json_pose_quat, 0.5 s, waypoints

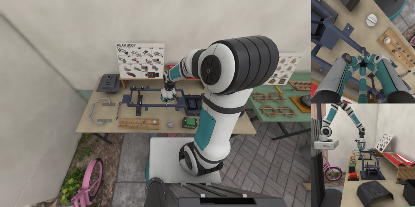R 478 97 234, 3 -1 -100, 24 97 0, 17, tips 0 -15 146, 15 -5 146, 10 14 146, -11 13 146, -15 -5 146. Base. Head 0 57. Camera 12 187 906, 54 0 -84, 0 -100 0
{"arm": {"position": [0.478, 0.097, 0.234], "rotation": [0.015, 0.123, 0.992, -0.004], "gripper": 0.017, "thumb": [0.000, -0.015, 0.146], "index": [0.015, -0.005, 0.146], "middle": [0.010, 0.014, 0.146], "ring": [-0.011, 0.013, 0.146], "little": [-0.015, -0.005, 0.146]}, "base": [0.000, 0.000, 0.000], "head": [0.001, 0.996]}

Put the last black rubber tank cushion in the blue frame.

{"arm": {"position": [0.479, 0.096, 0.226], "rotation": [0.017, 0.123, 0.992, -0.006], "gripper": 0.003, "thumb": [0.000, -0.006, 0.141], "index": [0.004, 0.000, 0.139], "middle": [0.002, 0.003, 0.139], "ring": [-0.001, 0.003, 0.138], "little": [-0.002, -0.003, 0.138]}}
